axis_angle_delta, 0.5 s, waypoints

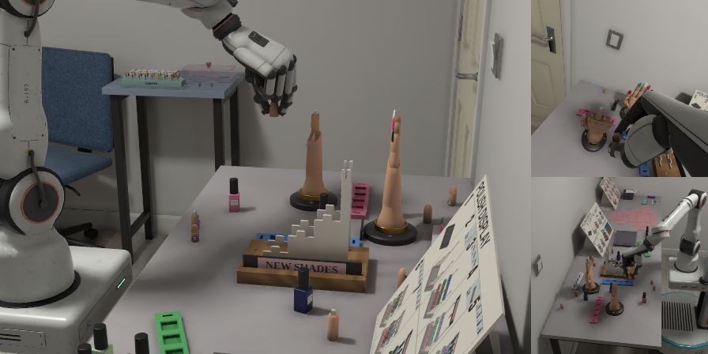R 435 442 238, 4 24 -97, 98 -20 -1, 6, tips 22 46 177, 22 82 178, 9 64 89, -15 61 79, -31 60 72. Base. Camera 696 -1104 627, -17 93 -33, 98 18 -1

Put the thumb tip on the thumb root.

position: 7.1 8.9 0.9; rotation: 0.04 -0.02 1.00 30.2; gripper: 0.0; thumb: 0.2 1.1 -0.3; index: 0.1 -1.0 -0.3; middle: 0.0 0.0 0.0; ring: 0.0 0.0 0.0; little: 0.1 0.0 0.0
base: 0.0 0.0 0.0
